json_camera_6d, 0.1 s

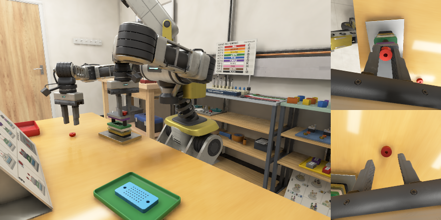R -388 47 818, 0 98 22, -92 -8 38, 45. L -160 6 774, 0 98 21, -84 12 -52, 22. Base. Camera 290, 0 -98 -22
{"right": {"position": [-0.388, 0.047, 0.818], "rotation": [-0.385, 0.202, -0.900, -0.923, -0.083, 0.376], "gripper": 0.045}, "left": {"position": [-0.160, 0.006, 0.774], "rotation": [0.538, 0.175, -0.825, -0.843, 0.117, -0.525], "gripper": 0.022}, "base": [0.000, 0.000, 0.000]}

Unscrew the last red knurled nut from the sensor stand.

{"right": {"position": [-0.389, 0.048, 0.819], "rotation": [-0.385, 0.202, -0.900, -0.923, -0.081, 0.377], "gripper": 0.045}, "left": {"position": [-0.162, 0.006, 0.776], "rotation": [0.861, 0.114, -0.495, -0.508, 0.185, -0.841], "gripper": 0.000}, "base": [0.000, 0.000, 0.000]}
